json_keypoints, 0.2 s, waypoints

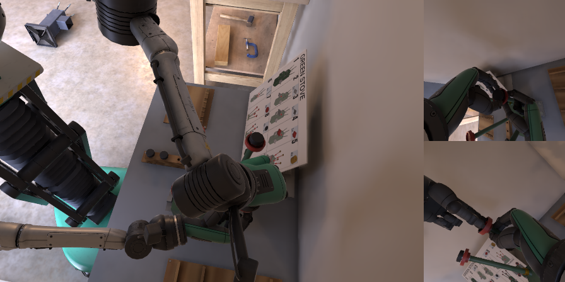R 604 157 346, 12 99 6, 97 -11 -20, 0, tips 16 46 123, 22 53 124, 6 48 122, -10 41 58, -21 41 52. L 617 143 398, -19 7 -98, -64 -77 7, 22, tips 15 -25 125, 23 -63 125, 6 -62 124, -10 -40 65, -21 -39 59. Base. Camera 633 -29 883, -26 42 -87, 84 55 2
{"right": {"points": [588.9, 38.1, 338.8, 594.0, 158.1, 347.6, 613.4, 155.9, 343.7], "thumb": [15.9, 45.7, 122.6], "index": [21.6, 53.1, 124.3], "middle": [6.0, 48.1, 122.3], "ring": [-9.6, 40.9, 57.8], "little": [-21.4, 41.0, 52.2]}, "left": {"points": [640.5, 134.3, 515.2, 603.8, 126.7, 399.2, 630.8, 159.3, 396.3], "thumb": [14.9, -25.1, 124.5], "index": [23.2, -62.9, 125.4], "middle": [6.1, -62.0, 124.1], "ring": [-9.6, -40.0, 65.4], "little": [-21.1, -38.8, 59.1]}, "base": [0.0, 0.0, 0.000]}

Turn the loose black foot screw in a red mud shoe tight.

{"right": {"points": [589.5, 28.8, 337.4, 595.5, 148.8, 346.1, 615.0, 146.4, 342.1], "thumb": [21.2, 82.0, 99.2], "index": [18.6, 33.1, 114.3], "middle": [4.2, 34.2, 113.2], "ring": [-9.6, 41.1, 57.3], "little": [-21.4, 42.0, 51.2]}, "left": {"points": [640.3, 135.5, 516.9, 606.9, 136.0, 401.0, 627.1, 152.2, 398.1], "thumb": [19.9, -70.1, 103.5], "index": [20.2, -42.9, 117.4], "middle": [5.1, -46.1, 116.1], "ring": [-9.6, -39.8, 62.9], "little": [-20.0, -38.7, 56.8]}, "base": [-0.2, -0.2, 0.000]}
